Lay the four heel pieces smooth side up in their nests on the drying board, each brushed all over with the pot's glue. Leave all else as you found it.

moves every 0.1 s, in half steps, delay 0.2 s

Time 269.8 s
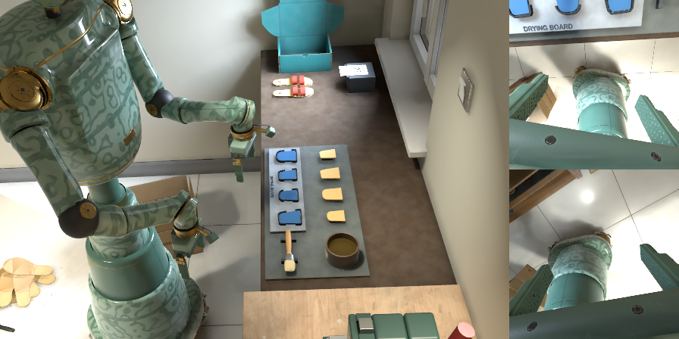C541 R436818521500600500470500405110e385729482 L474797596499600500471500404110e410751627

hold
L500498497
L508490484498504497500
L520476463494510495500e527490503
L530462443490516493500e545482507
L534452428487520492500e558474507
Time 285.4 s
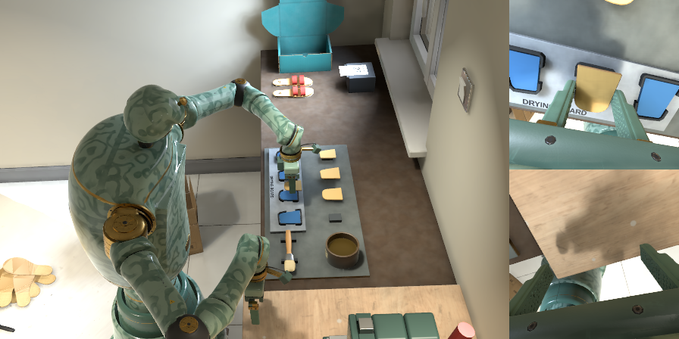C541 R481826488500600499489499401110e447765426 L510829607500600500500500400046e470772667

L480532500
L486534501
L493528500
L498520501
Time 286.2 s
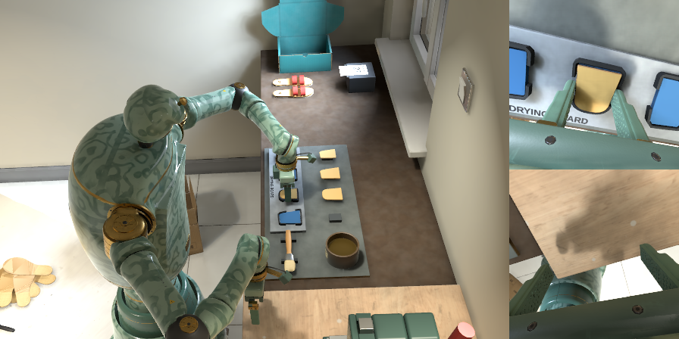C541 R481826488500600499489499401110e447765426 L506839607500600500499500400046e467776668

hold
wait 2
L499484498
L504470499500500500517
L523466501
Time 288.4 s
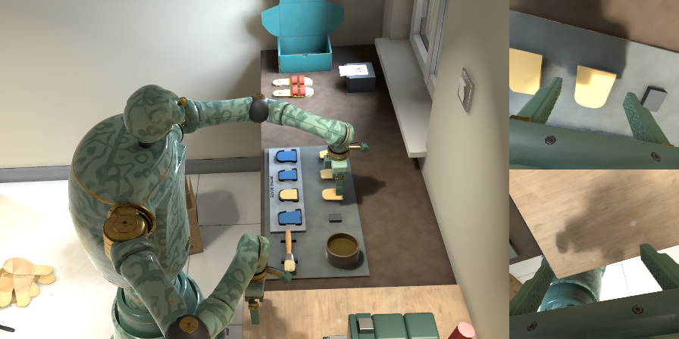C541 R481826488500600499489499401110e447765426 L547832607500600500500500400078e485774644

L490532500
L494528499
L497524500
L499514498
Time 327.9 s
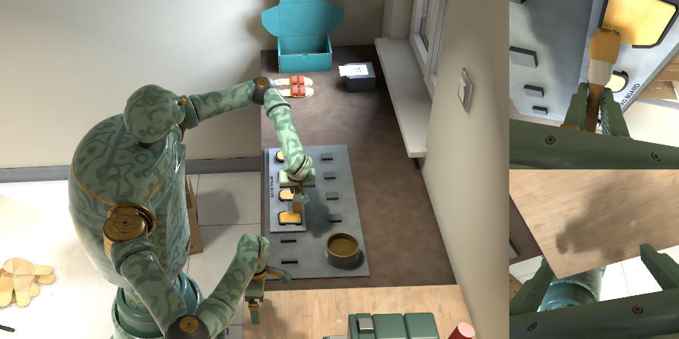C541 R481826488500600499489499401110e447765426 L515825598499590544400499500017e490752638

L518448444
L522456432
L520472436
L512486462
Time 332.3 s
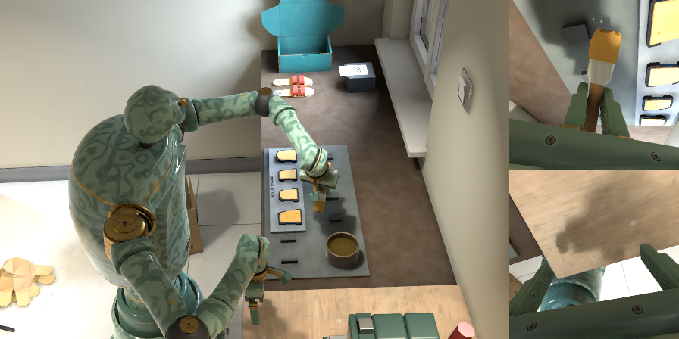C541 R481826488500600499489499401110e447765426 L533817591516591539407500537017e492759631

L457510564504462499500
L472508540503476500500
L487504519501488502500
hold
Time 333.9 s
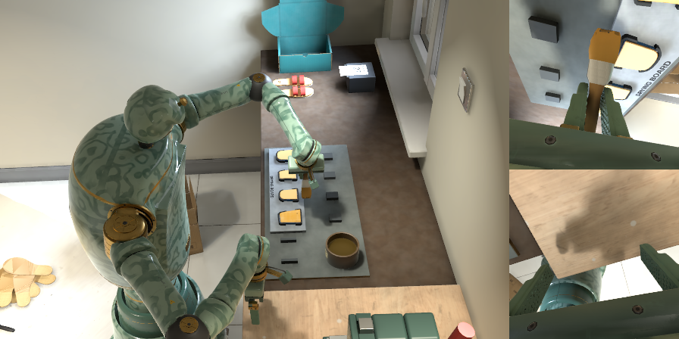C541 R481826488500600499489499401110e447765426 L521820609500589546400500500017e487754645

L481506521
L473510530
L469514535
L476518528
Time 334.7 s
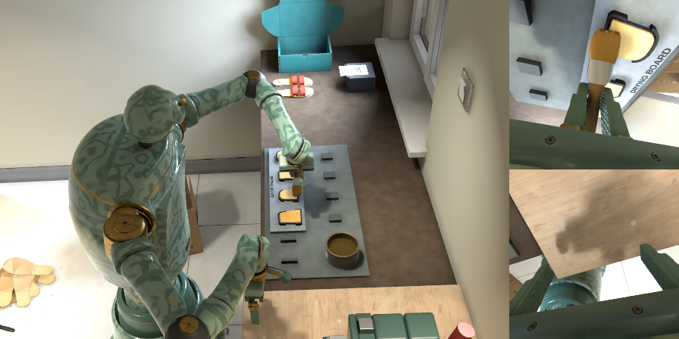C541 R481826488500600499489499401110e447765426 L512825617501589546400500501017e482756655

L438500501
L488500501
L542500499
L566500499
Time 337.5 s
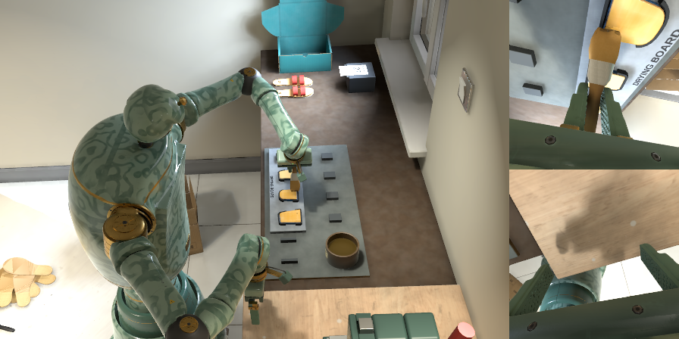C541 R481826488500600499489499401110e447765426 L514825624499589546400499500017e479756659

hold
hold
hold
hold
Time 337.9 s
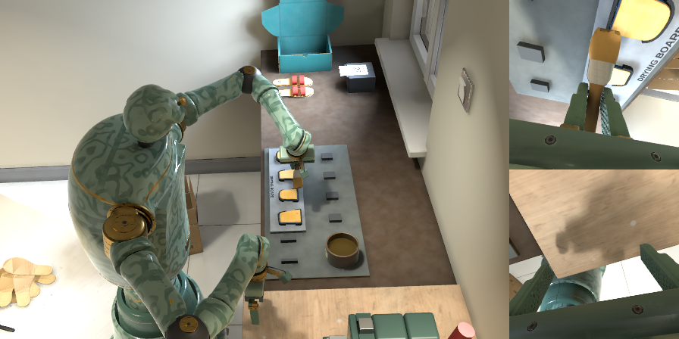C541 R481826488500600499489499401110e447765426 L515822624500589546400500501017e479754659

hold
hold
hold
L499498513
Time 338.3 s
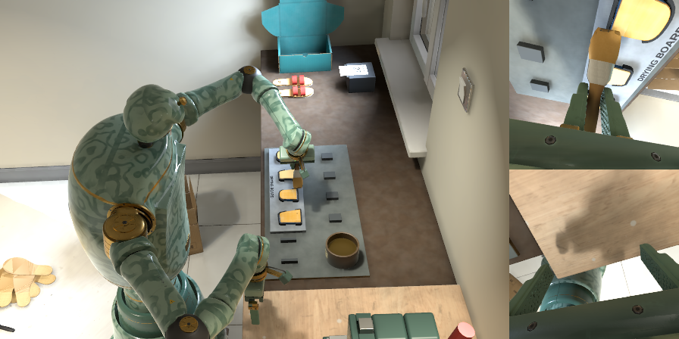C541 R481826488500600499489499401110e447765426 L515822624500589546400500501017e479754659

L499498528
L498500551503500500500
L497502570
L497504570
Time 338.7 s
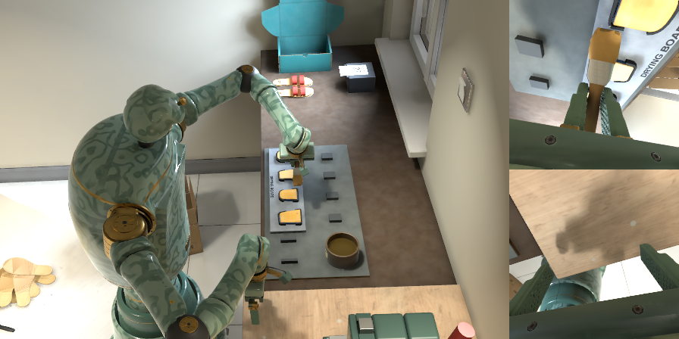C541 R481826488500600499489499401110e447765426 L515822628500589546400500500017e477755661

L497506560502500499500
L498512538
L494516519
L470510507
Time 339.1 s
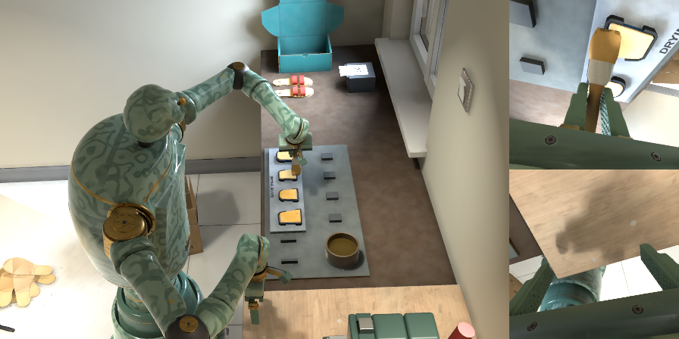C541 R481826488500600499489499401110e447765426 L515823642500588547400500500017e469757669

L441502501
L427500502
L437500502
L490500500
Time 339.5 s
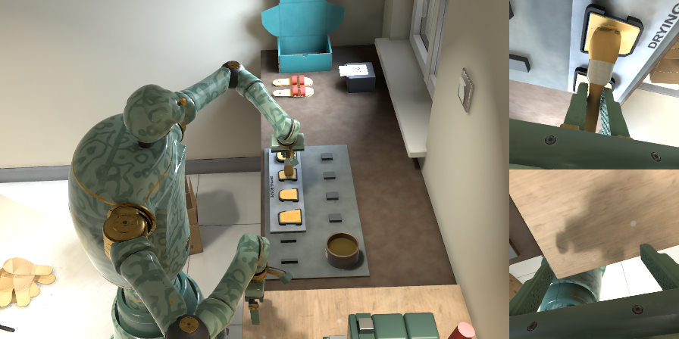C541 R481826488500600499489499401110e447765426 L506825644501588547400501501017e465758673

L544500500
L566500499
L559500499
L510500500
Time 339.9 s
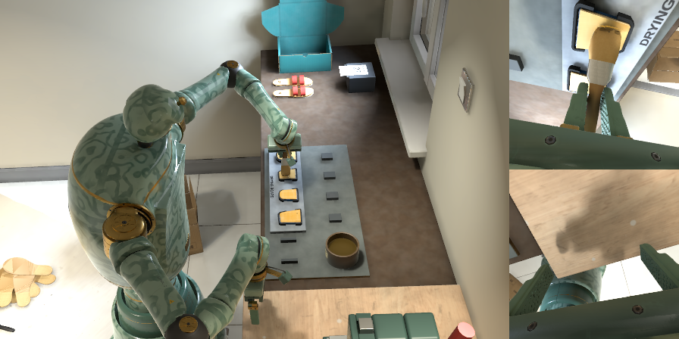C541 R481826488500600499489499401110e447765426 L508825644500588547400500500017e464757674

L456500500
L430500502
L431500504
L459496512
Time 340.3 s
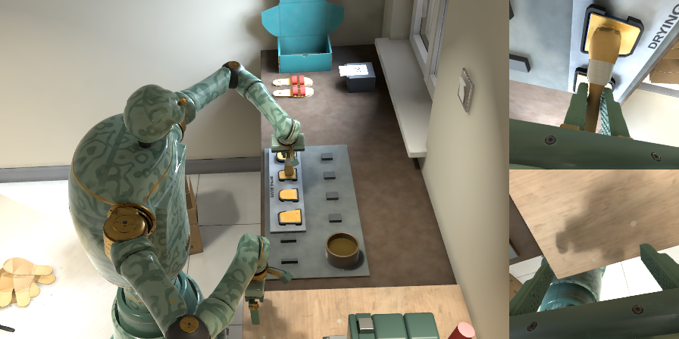C541 R481826488500600499489499401110e447765426 L505825644501588547400501501017e463758674

L488494524
L498498524
L501504522
L528504514
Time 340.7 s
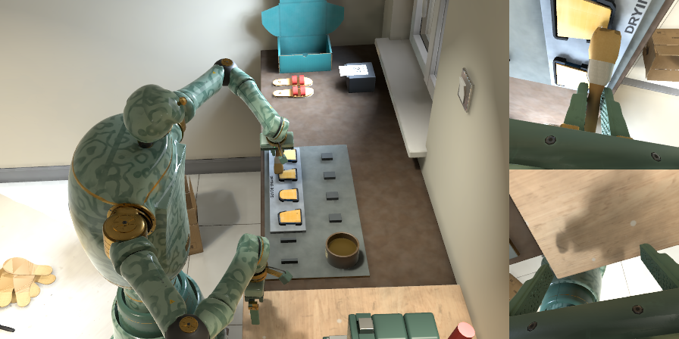C541 R481826488500600499489499401110e447765426 L499825648500588547400500500017e458758678

L555500507
L568500502
L560500500
L508500501
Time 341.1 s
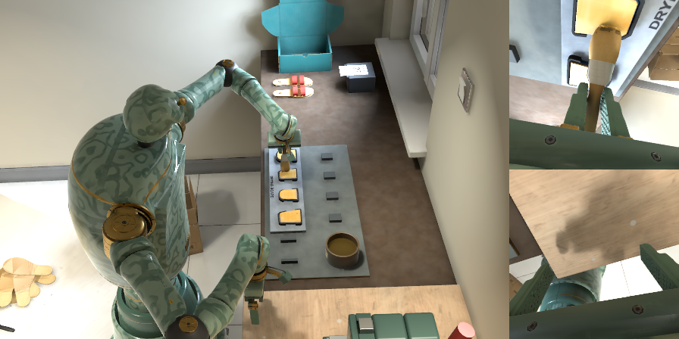C541 R481826488500600499489499401110e447765426 L510825650500588547400499500017e462758675

L456500500
L430500499
L436500497
L487500499
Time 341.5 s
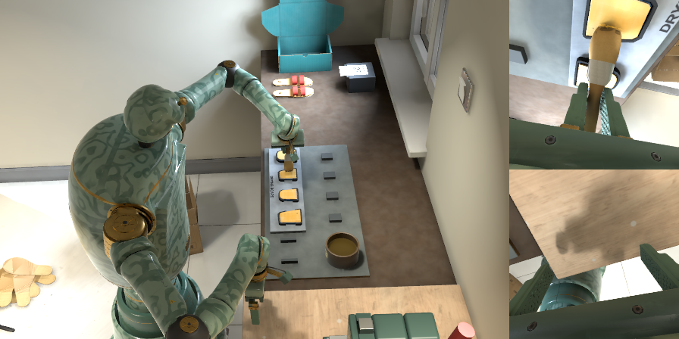C541 R481826488500600499489499401110e447765426 L507825650501588547400501501017e461758676

L541500502
L567500503
L564498503
L541486502502500499500
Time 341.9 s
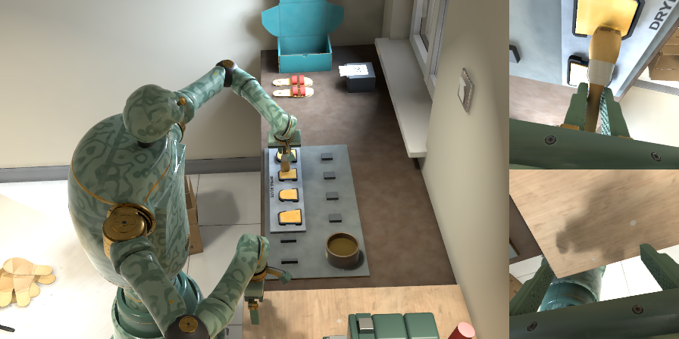C541 R481826488500600499489499401110e447765426 L508825650500588547400500500017e460758677

L518472494
L510466460
L511466424
L512470409
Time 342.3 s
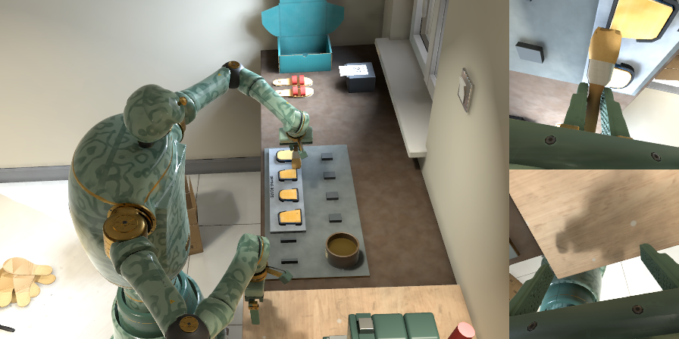C541 R481826488500600499489499401110e447765426 L516821648500588547400500500017e465758673

L512474409
L512480409
L514482408
L513486406
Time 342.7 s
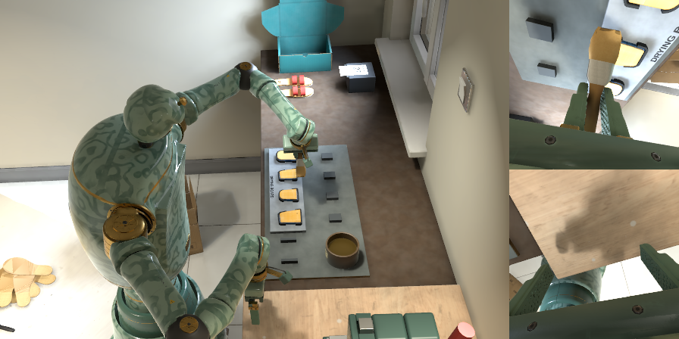C541 R481826488500600499489499401110e447765426 L519815626500588548400500500017e479752658

L510492416
L505496449
L501498484
hold
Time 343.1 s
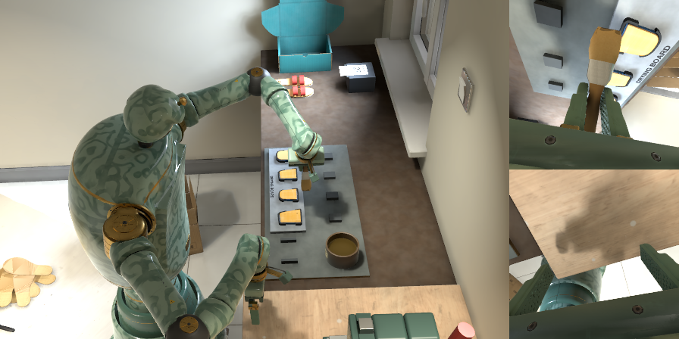C541 R481826488500600499489499401110e447765426 L522813610500588548400500500017e486749646

hold
hold
hold
hold
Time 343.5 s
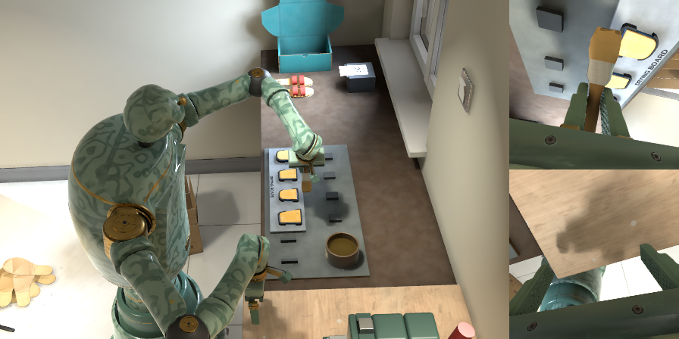C541 R481826488500600499489499401110e447765426 L522813609500588548400500500017e487748644

hold
hold
L508498487500508500500
L519498471497518500500
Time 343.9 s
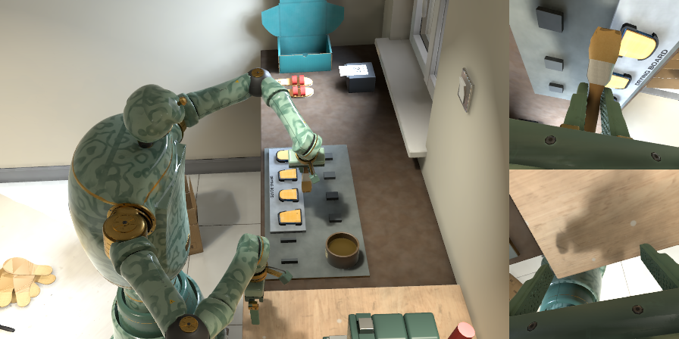C541 R481826488500600499489499401110e447765426 L522813609500588548400500500017e487748644

L534498448497532500500
L549498424496546501500
L561498400494558502500
L567498386494564502500
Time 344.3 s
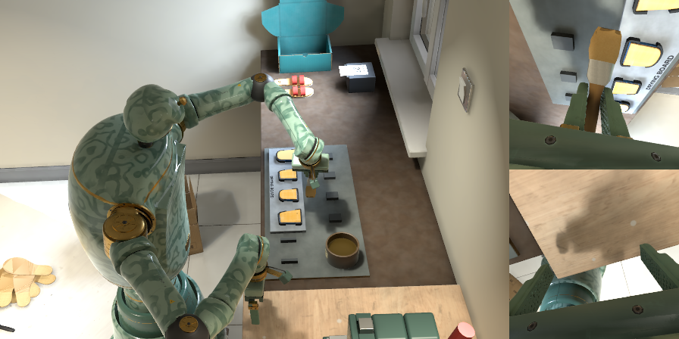C541 R481826488500600499489499401110e447765426 L528813600508589545402499519017e489750640

L567498379496566501500
L566498377494566499500
L558498380494558499500
L550500386497546500500
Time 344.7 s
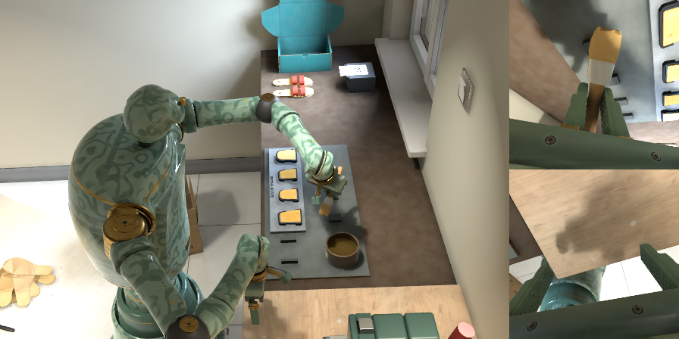C541 R481826488500600499489499401110e447765426 L542813575524591534421498562017e494759623

L541504398499536498500
L533512413498528497500
L520534443498518497500
L507554472499510498500
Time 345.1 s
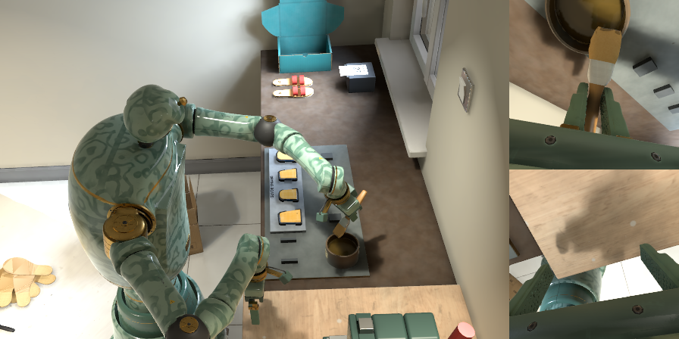C541 R481826488500600499489499401110e447765426 L553814552533592523445499583017e494764601

L500550490
L499536498
L501518502
L505504504
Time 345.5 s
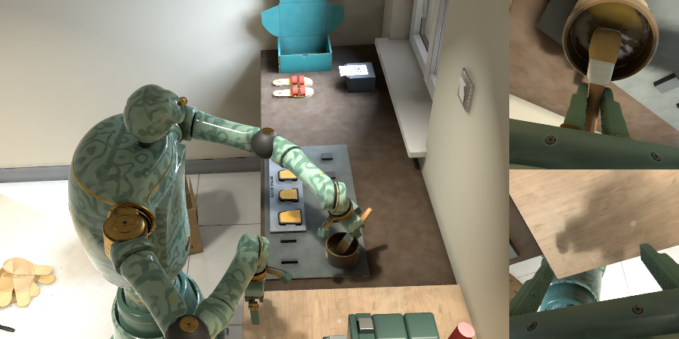C541 R481826488500600499489499401110e447765426 L555824546535592520451500587017e491769592

L506498505
L505496504
L502482503
L498464501
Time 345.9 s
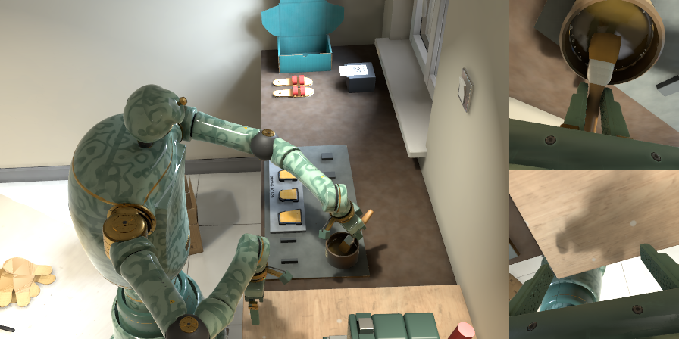C541 R481826488500600499489499401110e447765426 L556825547535592520451500587017e491770592

L493446508500496500500
L488440521500492500500
L481458559500482500500
L474486593500472500500
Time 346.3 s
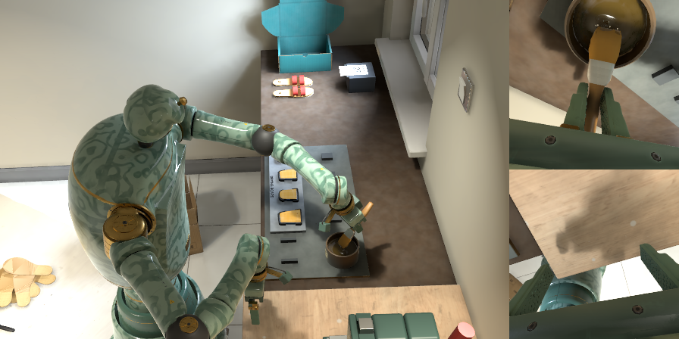C541 R481826488500600499489499401110e447765426 L555817548535592520449500586017e492767594

L471500619501466502500e508494606
L467506627503466500500
L465508631503466500500
L463508634504466502500
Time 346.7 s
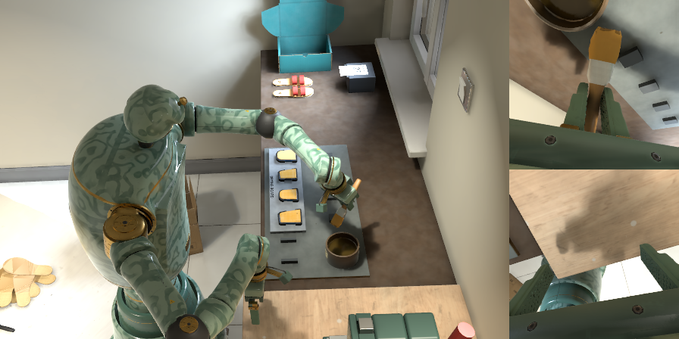C541 R481826488500600499489499401110e447765426 L550813569531591527432501574017e494765612

L461510636506466501500
L460510631504466499500
L462508630504466499500
L462508630504466499500
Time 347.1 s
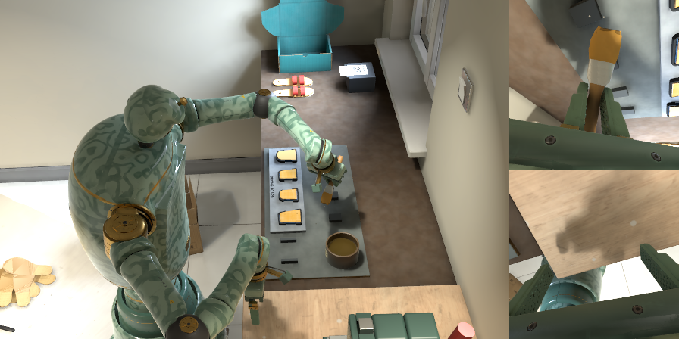C541 R481826488500600499489499401110e447765426 L542815598524590536416500555017e491764636

L459510630504468499500
L459510630504468499500
L461510628503466500500
L461510626503466500500
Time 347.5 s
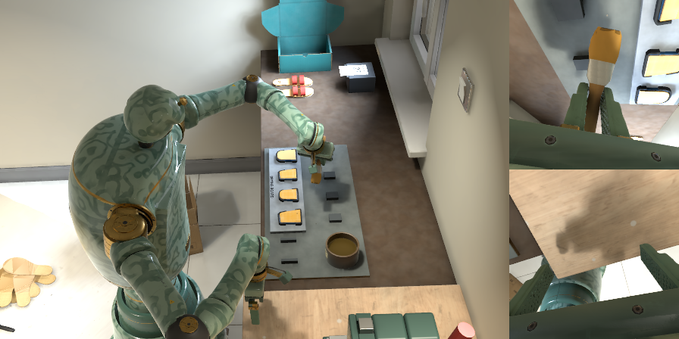C541 R481826488500600499489499401110e447765426 L532817629514589544405500530017e478762660

L461508618504468499500
L464506606504472499500
L475504578504480499500
L486502548503488500500
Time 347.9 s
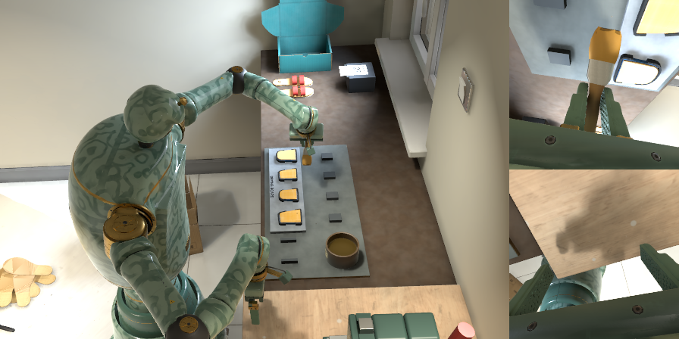C541 R481826488500600499489499401110e447765426 L525819653504588548400500509017e468761670

L491500522
L496500505500498500500
hold
hold
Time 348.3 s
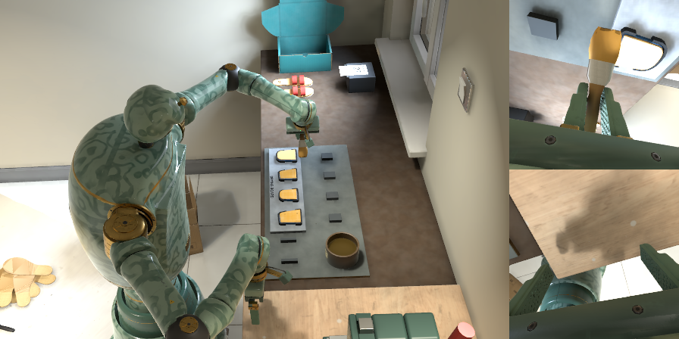C541 R481826488500600499489499401110e447765426 L522820662500587549400500501017e462761675

L500498500
hold
hold
hold
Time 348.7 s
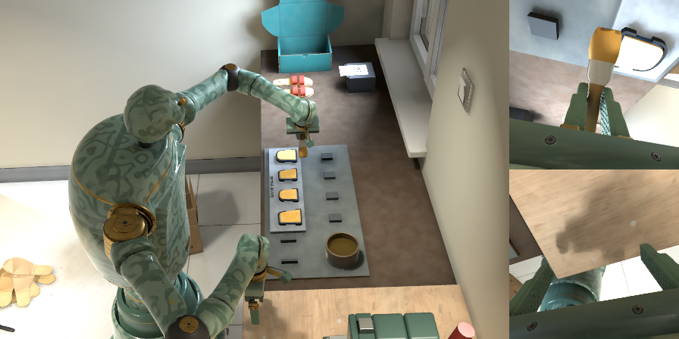C541 R481826488500600499489499401110e447765426 L522820662500587549400500501017e463761675

hold
L492502509
L483506520
L474512529
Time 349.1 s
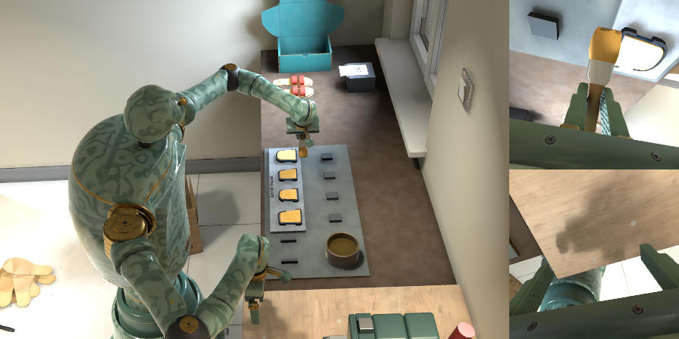C541 R481826488500600499489499401110e447765426 L522820662500587549400500501017e463761675

L472516533
L479518525
L482518513
L462512506
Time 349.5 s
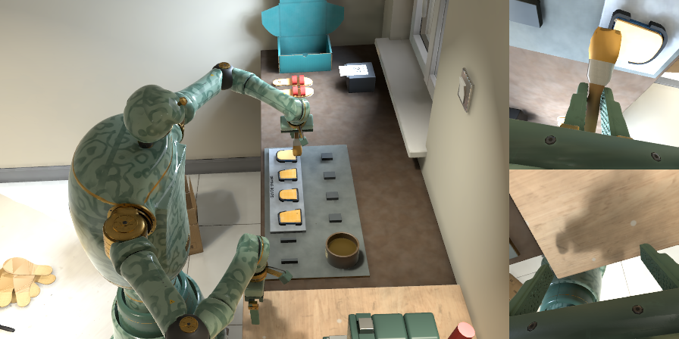C541 R481826488500600499489499401110e447765426 L517823668500587549400500501017e457762678

L434504501
L418500501
L428502501
L486502501
